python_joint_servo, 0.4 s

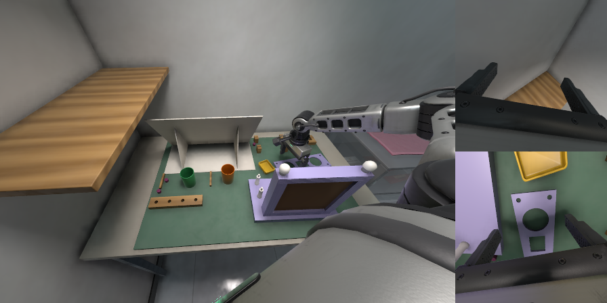R joints 70 79 -101 90 -99 62 -67, 363 -490 70, -2 -8 -100, 99 -14 -1, 110. L joints 151 8 -105 45 -92 88 -134, 534 146 805, 85 27 -45, 30 -95 0, 110. Torso joints 482. Base. Head -29 46. Camera 111 -39 576, 61 -33 -72, -48 -88 0
right.servo_j([1.221, 1.375, -1.762, 1.574, -1.731, 1.074, -1.165])
right.gripper.move(0.110)
left.servo_j([2.639, 0.134, -1.834, 0.788, -1.607, 1.539, -2.338])
left.gripper.move(0.110)
torso.move(0.482)
base.move(0.000, 0.000, 0.000)
head.move(-0.498, 0.798)

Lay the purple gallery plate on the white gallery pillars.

right.servo_j([1.257, 1.310, -1.874, 1.466, -1.857, 1.085, -0.990])
left.servo_j([2.640, 0.133, -1.834, 0.786, -1.606, 1.539, -2.340])
